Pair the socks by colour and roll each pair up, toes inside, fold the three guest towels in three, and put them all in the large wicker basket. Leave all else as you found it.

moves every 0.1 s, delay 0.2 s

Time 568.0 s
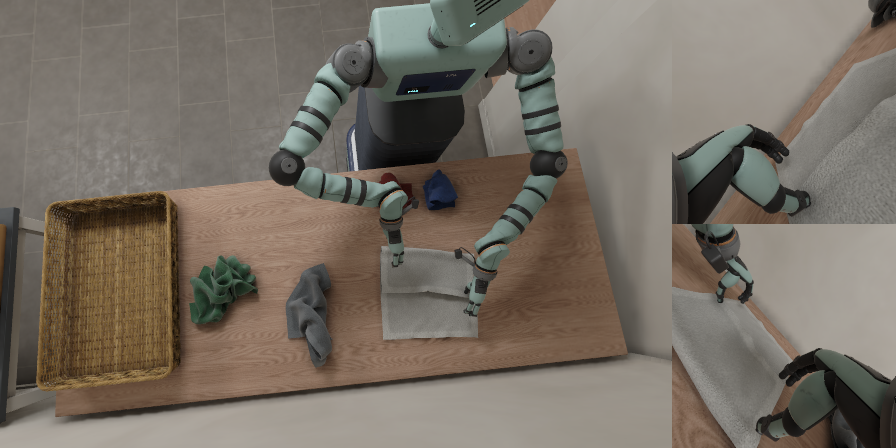C578 R543775288503598480513479403052t513507605i518572605m503572605e469715335 L601786251496595470511531595048t513491604i518430605m503431605e648742348

R500498504500501500500 L510498498500498500500
R500498504 L510499497500498499500
R500498504 L510498497499498499500
L508498498499498500500
R500499502 L506498499
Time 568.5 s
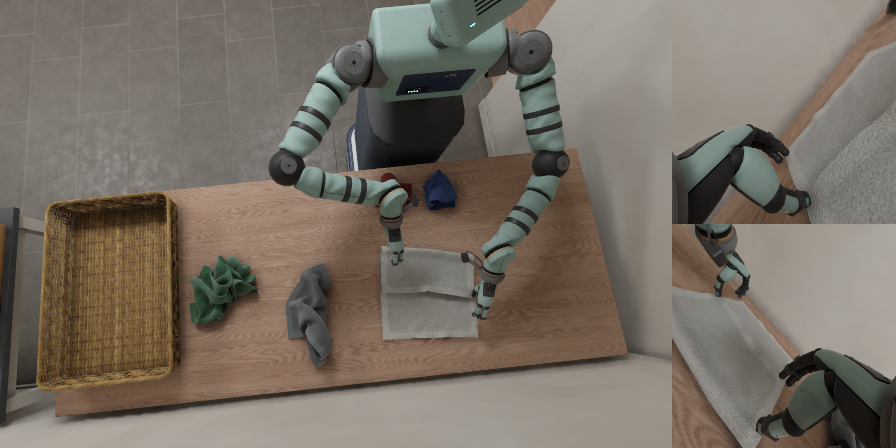C578 R543775290503598480512479403052t513507605i518572605m503572605e468715335 L606786249498595470507530595048t513491604i518430605m503431605e649741348

hold
hold
L501499502
hold
hold
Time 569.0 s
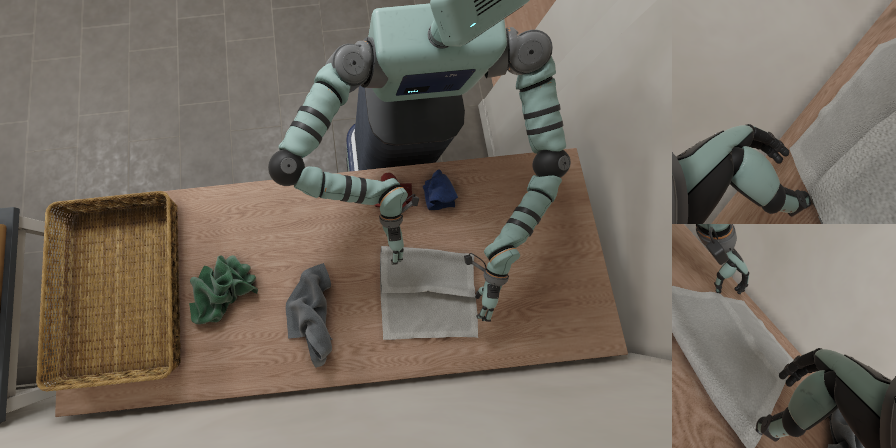C578 R543775290503598480512479403052t513507605i518572605m503572605e468715335 L609786248498595469506531595048t513491604i518430605m503431605e649741348

hold
R501499502500502500500t500501500i500499500m500499500 L499493503501500500500
R501500503500503500500t500502500i500498500m500497500 L499487504t500499500i500501500
R502502503500503500500t500504500i500497500m500499500 L499481507501499500500
R504503503500504500500t500501500m500498500 L498479509502499500500
R503503503500504501500t500503500i500498500 L497483511502500500500i500501500m500501500
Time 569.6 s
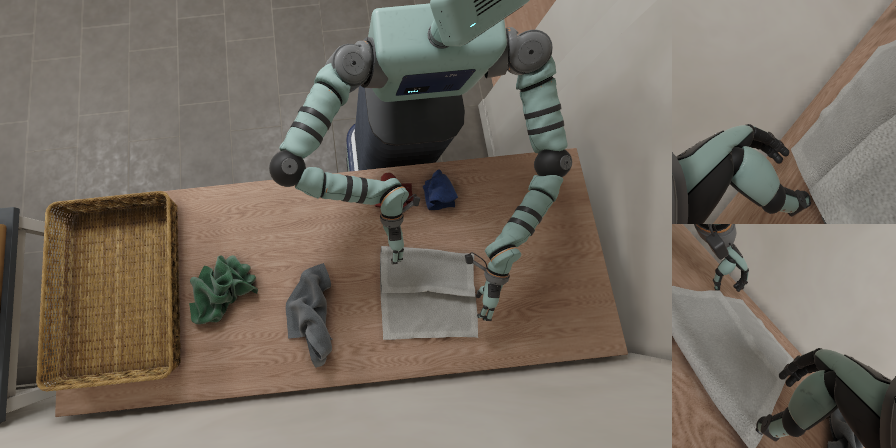C578 R544776291502598480509480403050t513508605i518570605m503570605e470716335 L609782249498595470506530595048t513491604i518430605m503431605e651739348

R502503503500503501500t500508499i500494499m500496499 L497489514502500500500m500500501
R502503503500503500500t500502500i500498500m500499500 L496494519502500500500t500495500i500503500m500501500
R502502502t500499500i500501500 L494498524502501500500t500499500i500501500m500501500e510501506
R502502502499502500500 L492501530t500495500i500503500m500502500e512504508
R501502502t500497500 L491502534501501500500t500500501i500501500m500501500
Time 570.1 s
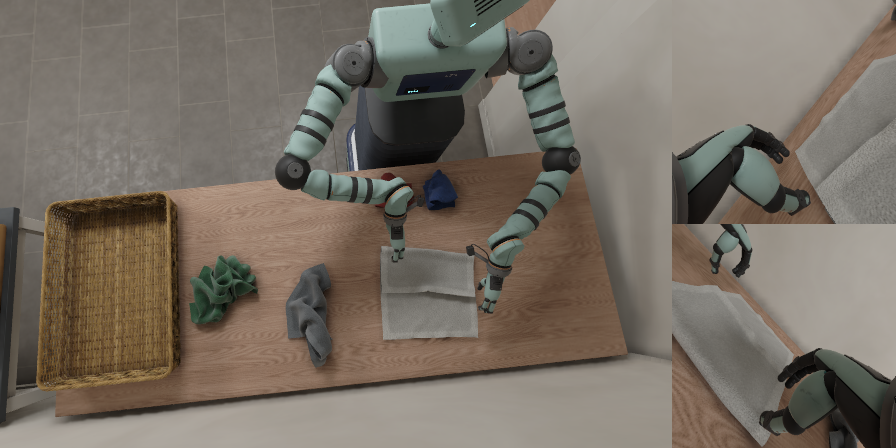C578 R545778292500598480503480402041t513513604i518566605m503568605e473718333 L606777257499596473505527596044t513489604i518432605m503431605e656739350

R501502502500501500500 L490503537502502500500t500501500i500499500m500501500
R501502502500501500500 L489503537502502500500t500501500i500499500m500501500
R501502502500502500500 L490505536502502500500
R501502502 L491505534t500499500i500501500
R501503502 L492505529501501500500
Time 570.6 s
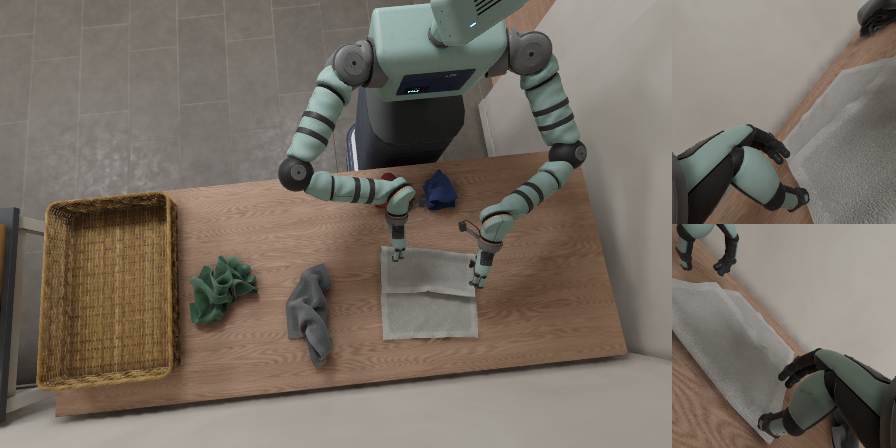C578 R546780292500598479501479402046t512510604i518568605m503568605e474720333 L601779276498597476508524597043t513488604i518433605m503433605e663744357

R501504501 L494506522502501500500e503504505
R500504501501500500500 L496507514i500501500m500501500
R500506501t500502500i500499500m500499500 L498508507501501500500t500499500i500502500m500502500
R500509501t500501500 L499509503t500495500i500503500
R500511501501500500500t500503500i500498500m500498500 L500511501t500498500i500502500m500502500
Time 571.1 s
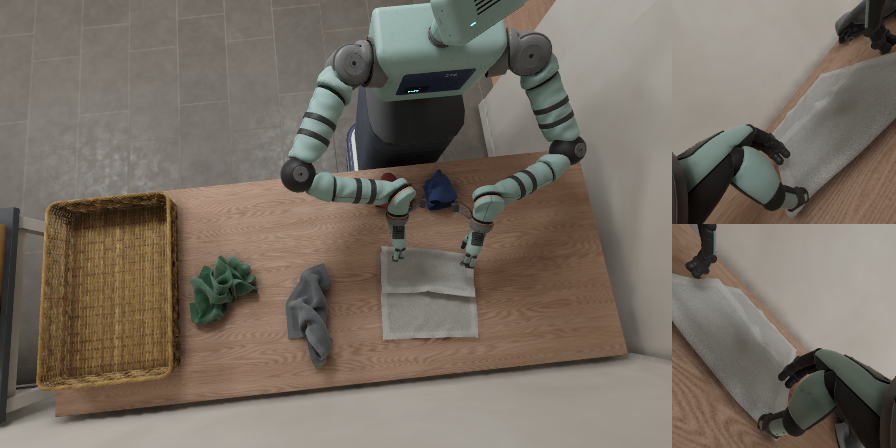C578 R546783293500598480500480402046t512510604i518568605m503568605e475722333 L598783288497597478510522597041t513487605i518434605m503434605e665747361

R500512501502500500500t500505500i500497500 L500511501t500497500i500502500
R500511501t500502500i500498500m500498500 L500510501t500492499i500506499m500504499
R500507501t500503500i500498500 L500507501t500499500i500501500m500501500
R499503501t501507499i500495499m500496499 L499503501t500495499i500504499m500502499
R499500500t500499500i500499500m500499500 L499501500t500500501i500501500m500501500
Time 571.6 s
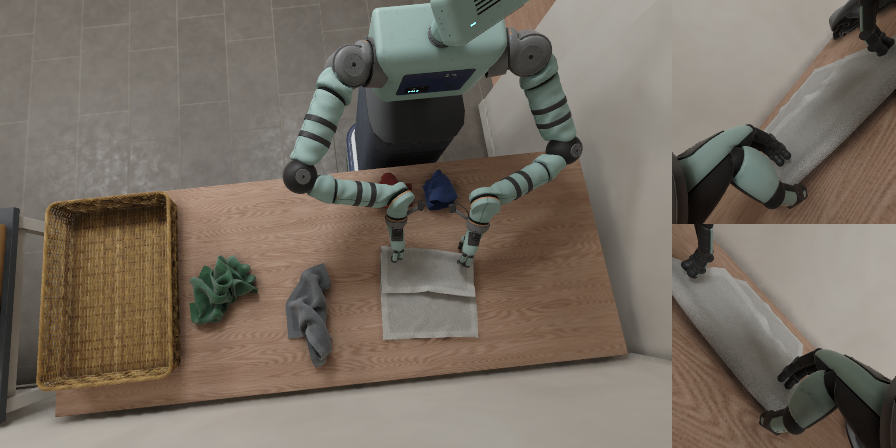C578 R546790293499598482500482402040t513514605i518566605m503566605e476726333 L598789288497598478510522597031t513481604i518439605m504437605e664750362

R500499499t500504500i500497500m500498500 L500499499499500500500t500499500i500501500m500500501
R500499498t499500500m500499500 L500499499498500500500t500494499i500503500m500502500
R500499498499500500500t500504500i500496500m500495500 L500499498498500500500t500496500i500503501m500504501
R500498499498500500500t500504500i500496500e503498498 L500499499498500500500i500503500m500505500
R500498499498500500500i500496500m500495500 L500498499497500500500t500498500i500504500m500505500
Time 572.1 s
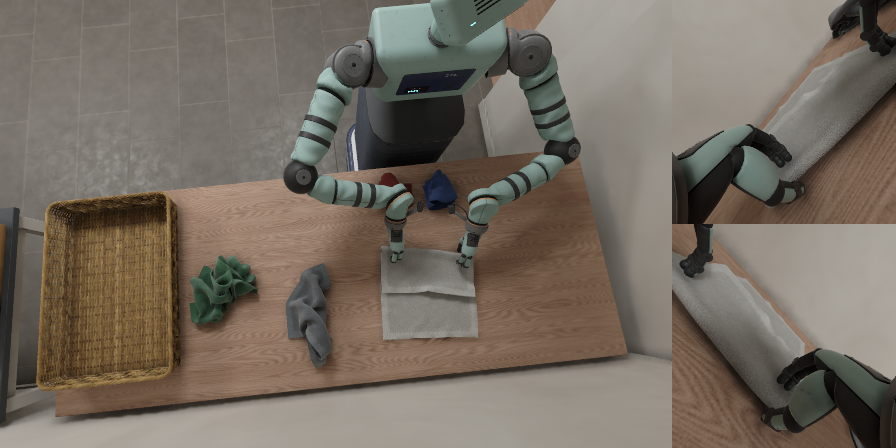C578 R546791291499598482500482402033t513517604i518562605m503563605e476727333 L597790288497597477510524597025t513478604i518441605m504439605e664751362

R500498499497500500500t500504500i500496500m500495500 L500498500496500501500t500498500i500504500m500506500
R500499500496500500500t500502500i500499500m500499500 L499499500495500501500t500497499i500503499m500501499
R500499501495500500500t500508498i500495499m500498499 L500499500494500500500t501490498i500506499m500503499
R500499500494500500500t501514496i499491498m500496499 L500499501494500500500t501484495i500510497m500504498
R500499500493500500500t501515496i499490498m500495499 L500499501493500501500
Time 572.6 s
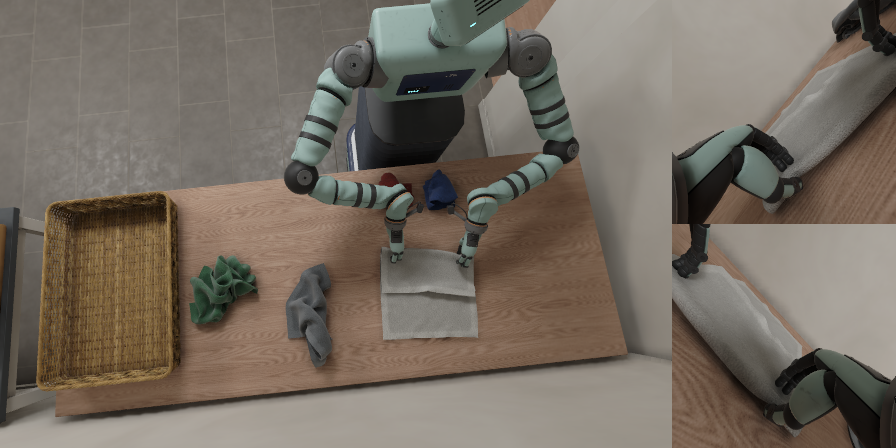C578 R546791290499597476500476403023t513522604i518557605m503557605e476727333 L597790286496595470510530595016t513475604i518447605m504445605e664753364

R500499500492500500500m500495499 L500499500492500501500m500504499e501505505
R500499500490500500500t501507498i500495499m500496499 L500499501491500501500i499507498
R500499501489500500500t501506498i500495498m500496499 L500499502490500501500
R500499501489500500500t501507498i500494498 L499498502490500501500t500493498m500503500
R500499501489500500500e504510502 L499499501490500501500t500492497i500508497m500503499
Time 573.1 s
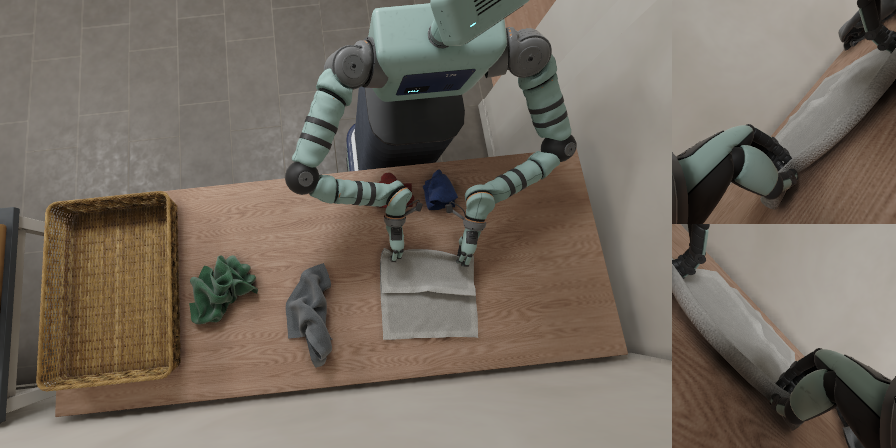C578 R546791289500592462500462408004t514534602i517550604m503552604e477733334 L597790286495590456510544589003t514465602i518450604m504449604e664757368

R500499501490500500500t500507498i500493498m501498500 L500499501491500501500
R500499501493500500500m501497500 L500499502493500501500t501492497i500509497m500503499
R500499501496500500500t500507498i500492498
Rt500508497m500497499
Ri499491497m500497499
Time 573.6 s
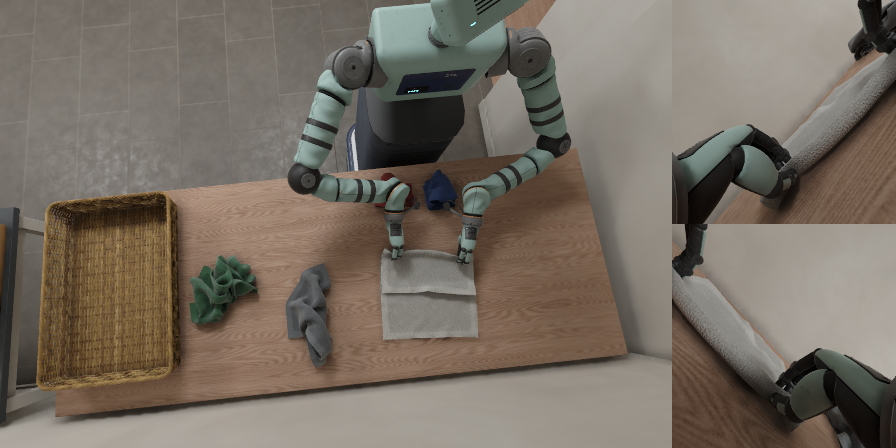C578 R546790289500585447500447415002t514535602i518550604m504550604e477737336 L597790286494582443509558581002t514465602i518450605m503450604e664761372

Rt500509497 Lt500491497m500503499
Rm500497499
Ri500491497
Rm500496499 Li499510497
Ri500490497
Rt501510497 Lm500504499
R499496501501500500500 L500496501501500500500t501490496m500504498
R499493501502499500500t500511496i499490496m500496498 L500493502502499500500i500510496
R500489501503498500500i499489496 L499489504504498500500
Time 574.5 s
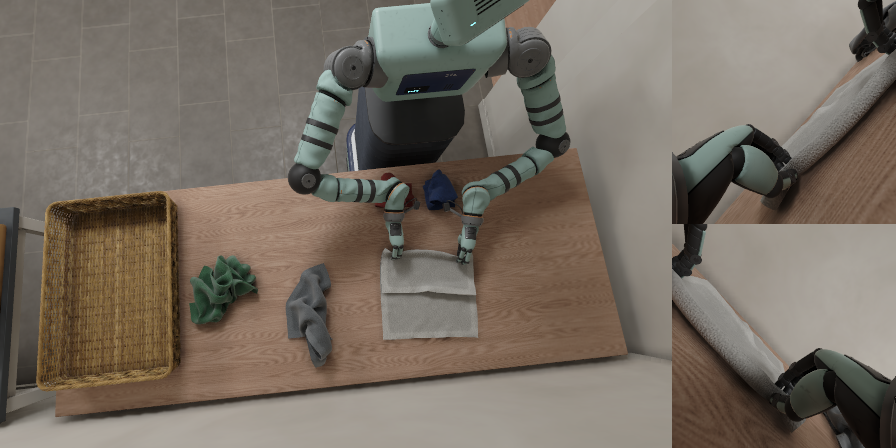C578 R546790289500585447500447415001t514535603i518550605m504548605e477736336 L597790286494582443509557582002t514465602i517450605m503451605e664761372

R499486502504498500500m500495498 L499487505505498499500
R499486503504498500500e496484497 L499486506505499499500e502491493
R499486503504498500500 L500486506505499500500
R500486502504498500500 L500486506505499500500
R500486503504498500500 L499486507505499499500
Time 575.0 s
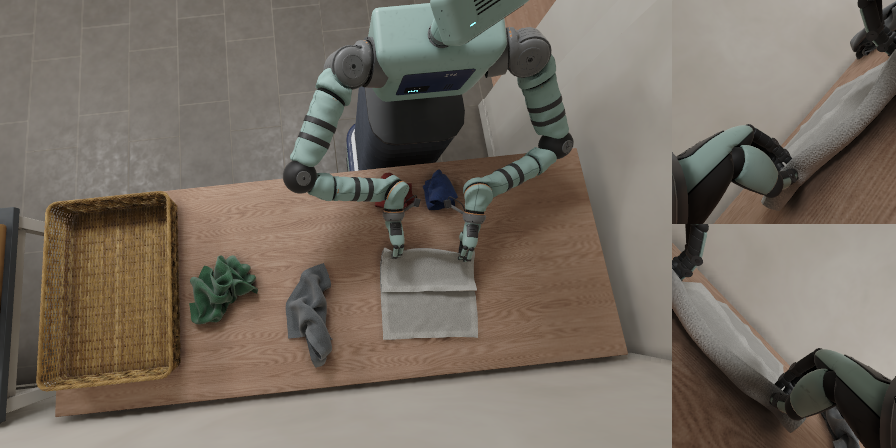C578 R546784290502588453503453412001t514535603i517549605m504548605e474729335 L597784288496587450506550586002t514465602i518451605m503451604e665758369

R500486504504498501500t501511495 L499487508505499499500
R500487505504499500500 L499487509504499500500
R499487505503499500500i500489496 L500487510504499500500
R500487506503499500500 L500487510504499499500
R500487506503499500500e498487499 L499487510504499499500
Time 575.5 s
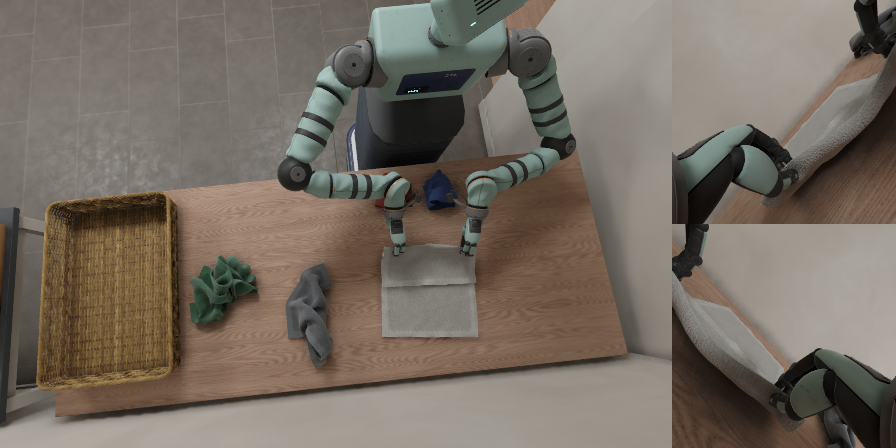C578 R546777292503591459506459409001t514534603i517549605m504547604e472724334 L597777293497591458505542591002t514465602i518451605m503451604e665756368

R499487506503499500500 L499487509504499500500
R499487505504499501500 L499487508504499500500
R500487504504499501500 L499487507504500500500
R500487503504499500500 L500487505504499500500e499493493
R500487502505499500500 L500486503505499499500
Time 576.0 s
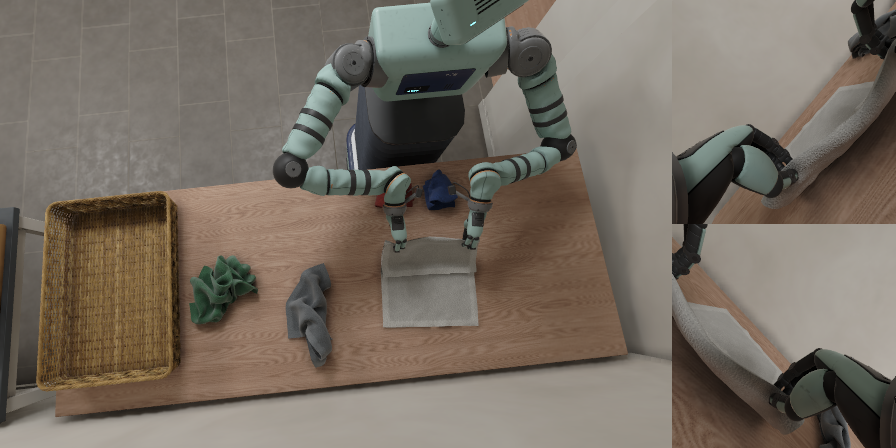C578 R546771294503594466508466406001t514534603i518549605m504547604e470717334 L596771297498594465504535594002t514466603i518451605m503451604e664755366

R499486500505499501500 L500486501506499499500
R499486499506499501500 L500486500506499500500
R500486499507499501500 L500485500506499500500
R500486499507499501500 L499485501507499500500
R500488499506499500500 L499487501506499500500
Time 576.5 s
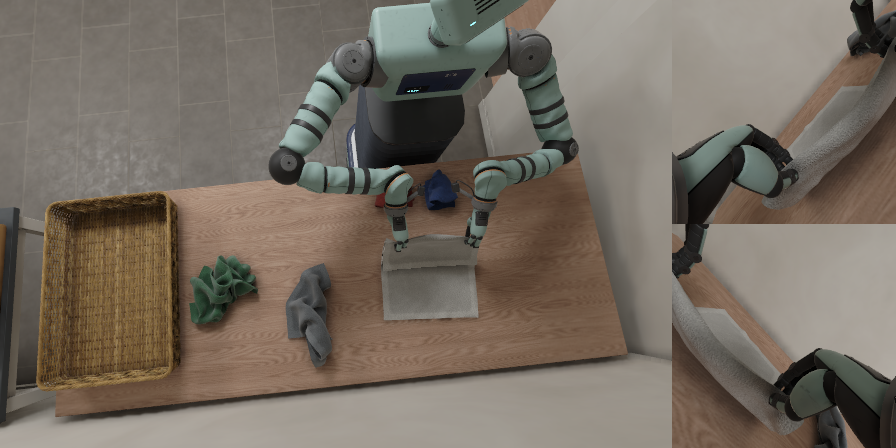C578 R545765294502597476510476403001t514534603i518548605m504547604e469710335 L597764298499597476503524597002t514466603i518451605m503451604e662751361

R500490500504499500500 L499490501504500500500
R500494500502500500500 L500493501
R500497501
hold
hold
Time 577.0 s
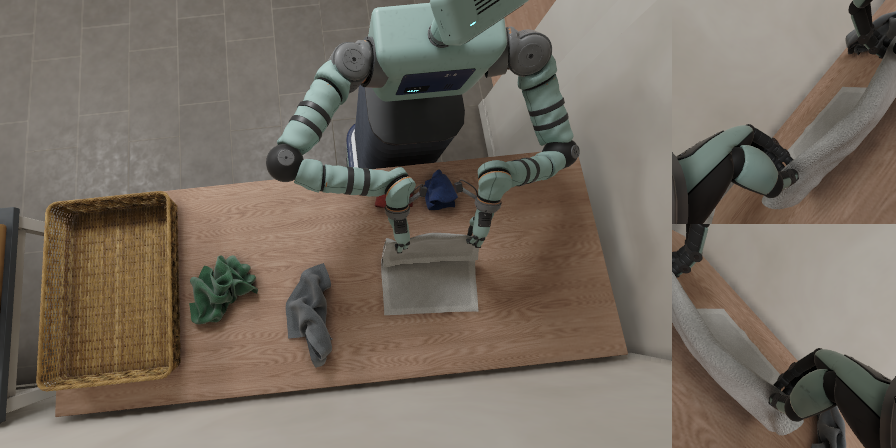C578 R545761294502599483511483402001t514534603i518548605m504547604e469706335 L596760298499598482502518598002t514466603i518451605m503451604e661748358

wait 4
R500499506 L500499506501500500500
R500499512501500500500 L500499512502500500500
R500498517503500501500 L500498517503499499500
R500497520503500501500e500493500 L499498521503500499500
R500497519503500500500 L499498520503500500500
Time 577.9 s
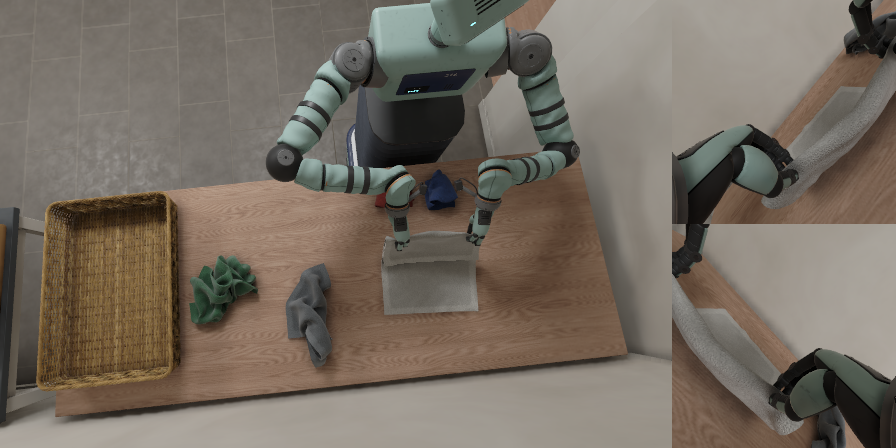C578 R545761297502599484511484402001t514534603i518548605m504547604e468706335 L596761301499599484502516599002t514466603i518451605m503451604e661749359

R500498517504500500500 L499499517504500500500
R500498514504500501500 L500499514504500500500
R500498512503499501500 L500498512504500500500
R500499510503499500500 L500498510504500499500
R500498509503500500500 L500498508503500499500
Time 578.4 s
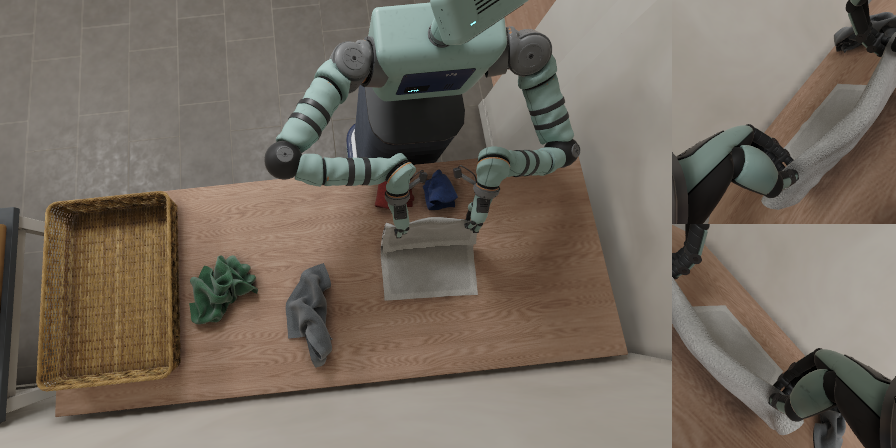C578 R545761306501600491512491401001t514534603i518548605m504547604e468703335 L596761311500600490502510599002t514466603i518451605m503451604e662749359

R500498506503500501500 L499498505503500500500
R500498504503500501500 L499498503503500500500
R500499501503500500500 L500498501503500500500
R500499498502500500500 L501499499503500500500
R501498495502500500500 L501499494503500500500
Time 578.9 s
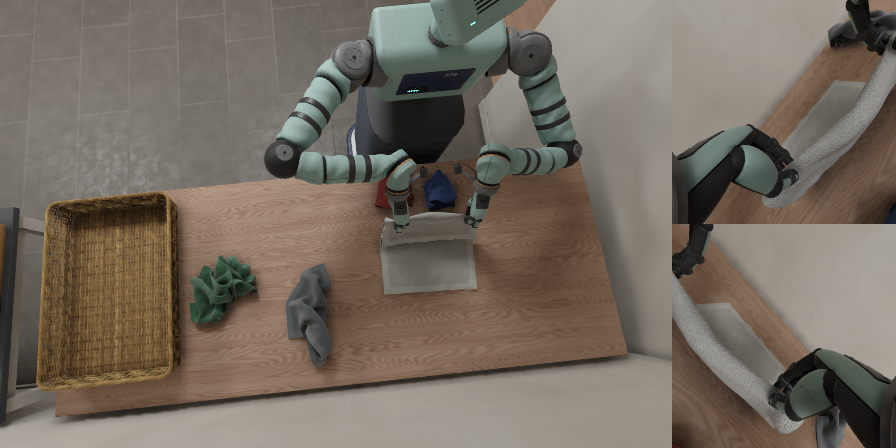C578 R545761309500600496512496401001t514533603i518548605m504547604e468702336 L596761313500600496502504600002t514466603i518451605m503451604e662747358

R501498492502500500500 L500498489502500500500
R501498488502500500500 L500498486502500500500
R501498485502500500500 L501498483502500500500
R500498484502500501500 L501498482502500500500
R500499484502500501500 L501498481
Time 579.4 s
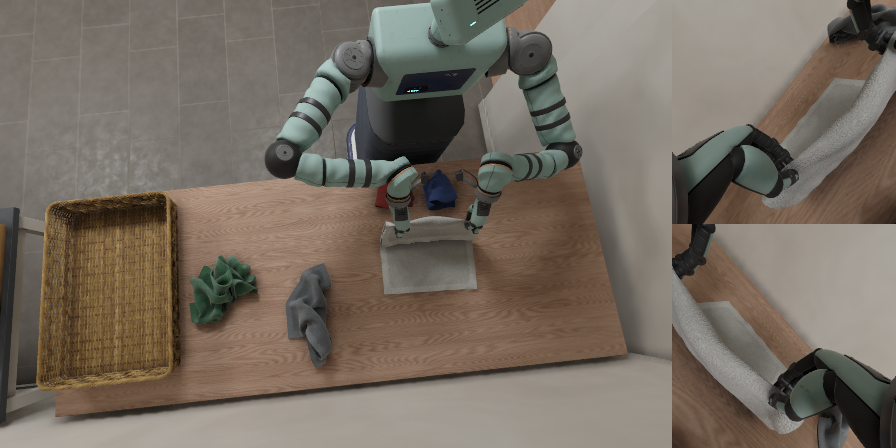C578 R545761304500600500512500401001t514533603i518548605m504547604e469702335 L596761308500600502502498600002t514466603i518452605m503451604e660745356

R501499484502500500500 L501498482502500500500
R501498484502500500500 L501499483502500500500
R500498485502500500500 L500499484502500500500
R501500486502500500500 L500499485502500500500
R501501486502500500500 L501501486502500500500
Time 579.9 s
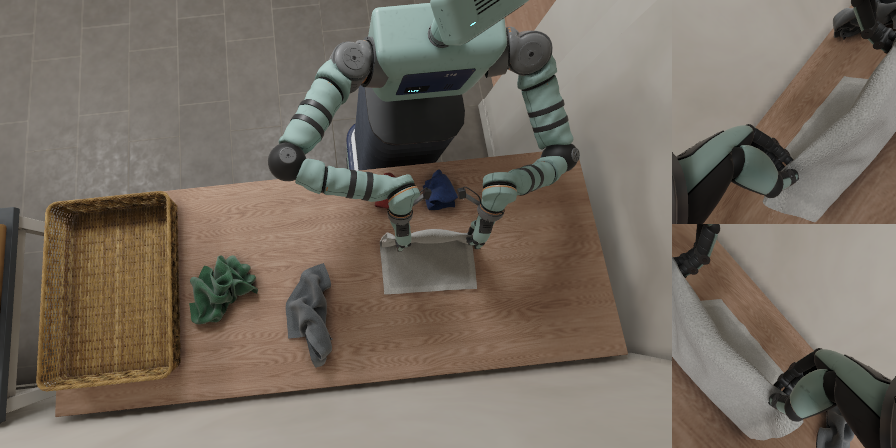C578 R546761295499600505512505401001t514533603i518548605m504546604e471703334 L597761297500600506502494600002t514466603i518452605m503452604e656744353

R501502486503500500500 L501503487502500500500
R501504487503500500500 L501503486502500500500
R500504486502500501500 L501503486503499500500
R500504486502500501500 L501505487503499500500
R501505487503500500500 L500506487502500500500
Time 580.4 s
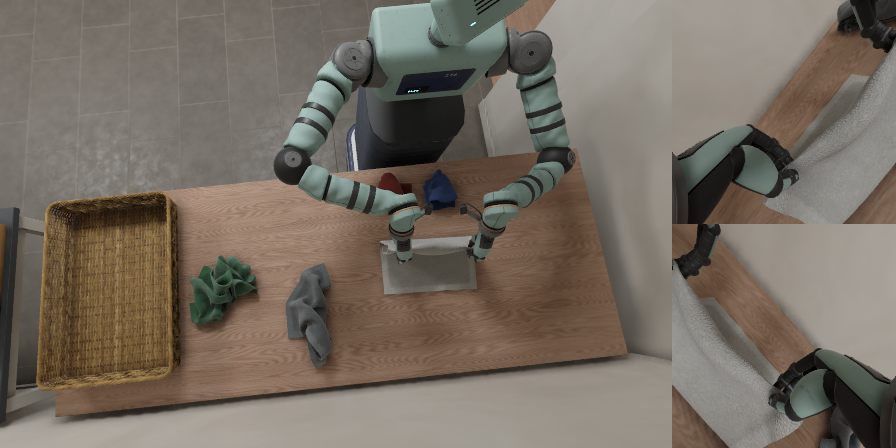C578 R546763287499599511512511401001t514533603i518548605m504546604e475705332 L597763288500599511502489599002t514466603i518452605m503452604e652742350

R501505487503500500500 L501505487502500500500
R501505487502500500500 L501505488502500500500
R501506488502500500500 L501506489502500500500
R500507489502500500500 L501506489503500500500
R500507488502500500500 L500507488503500500500
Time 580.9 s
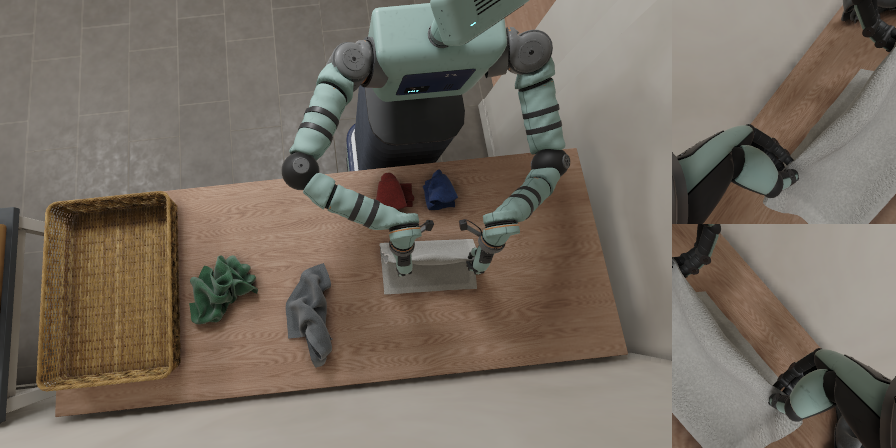C578 R547766279498599517512517402001t514533603i518548605m504546604e479709330 L597767281500599517501483599002t514466603i518452605m503452604e647741348

R501508488502500500500 L500508488502500500500
R501509489502500501500 L501509489502500500500
R501509489502500501500 L501509490502500500500
R501509490502500500500 L501509490502500500500
R500510491502501500500 L501510491502500500500
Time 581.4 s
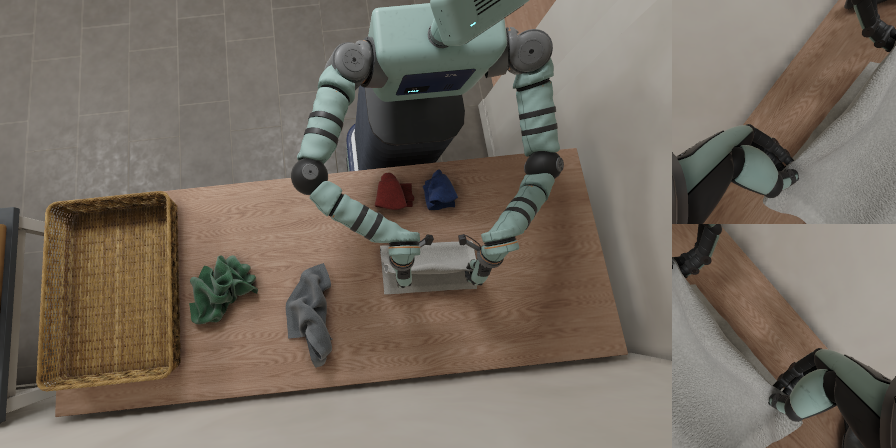C578 R547772272497598522512522403001t514533603i518548605m504546604e485713328 L598772274500597523501477597002t514466603i518452605m503452604e641740345

R500510491502501500500 L501509492
R500509492502500500500 L500509492501500500500
R500509493 L501509493502500500500
R501509494501500501500 L500509494502500500500
R501509494502500501500 L500509494502500500500
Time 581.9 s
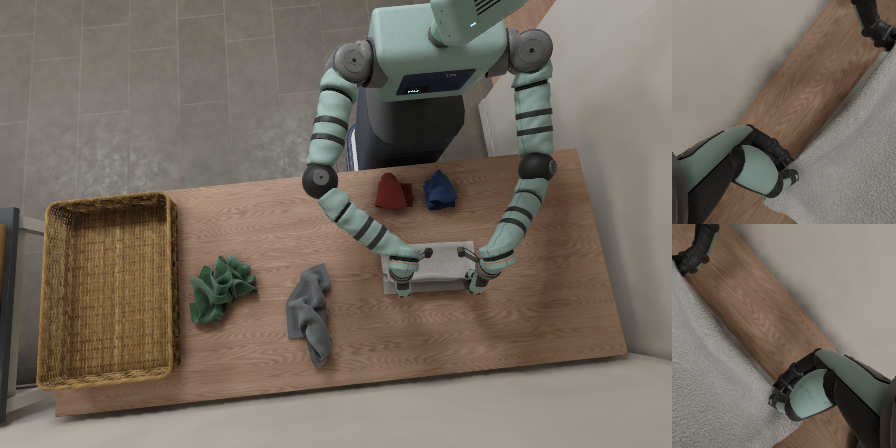C578 R547778266497596526511526404001t514533603i518548605m504546604e491717327 L598779268500596527501473596002t514466603i518452605m503452604e635738343

R500510494502500500500 L501510495
R500510495501500500500 L501510495501500499500
R500509496501500500500 L500509496501500499500
R500507497 L500507498501500500500
R500505499 L501505500
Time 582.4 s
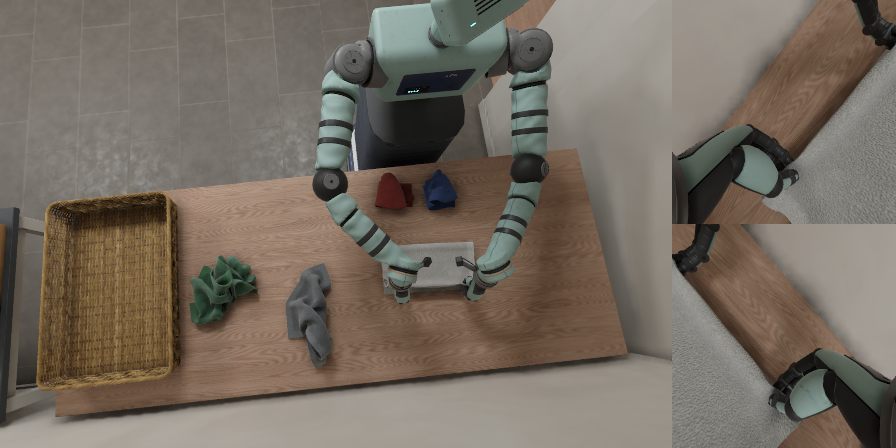C578 R547785262496595530511530405001t514533603i518548605m504546604e497722326 L598785264501595530501470595002t514466603i518452605m503452604e628736341

R501502501500500500500
hold
hold
L500498502
hold
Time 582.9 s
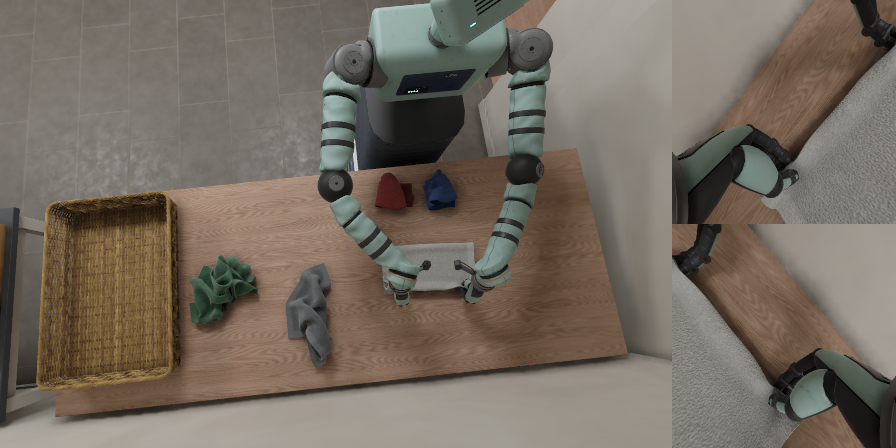C578 R547787261496595530511531405001t514533603i518548605m504546604e499723326 L598787263501595531502469595002t514466603i518452605m503452604e627735341

hold
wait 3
L500498504
hold
hold
hold
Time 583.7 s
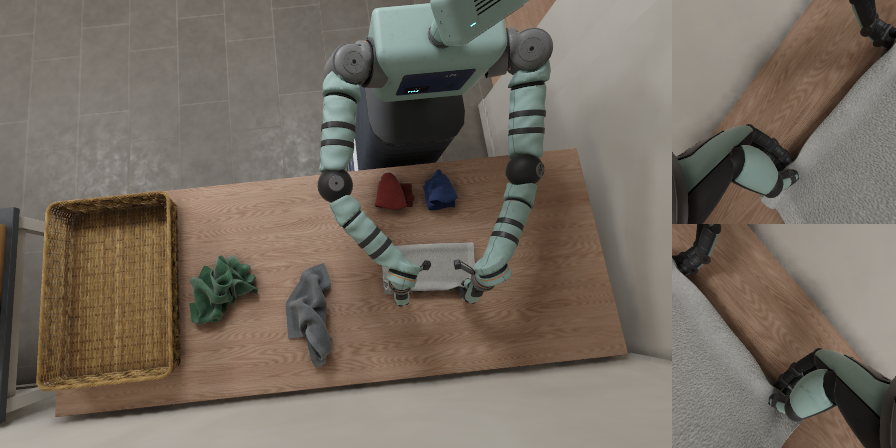C578 R547787261496595530511531405001t514533603i518548605m504546604e499723326 L598787264501595531501469595002t514466603i518452605m503452604e627736341

R500498501 L500498501499500500500
R500498500498500500500 L500498500498500500500t500490496i499508497
R501498499496500500500t500509497i499493497m500499499 L500498500497500500500t500492497i499507498m501502500
R501498498495500500500t499500500i500499500m500503501 L500498499495500501500t500493498i499506498m500501500
R501498498494500499500t499494501i500504500m500506501 L500498499494500501500t500496499i500504499m500500501
R500498498494500499500t499494501 L500498499493500500500t500502501i500499500m500498501
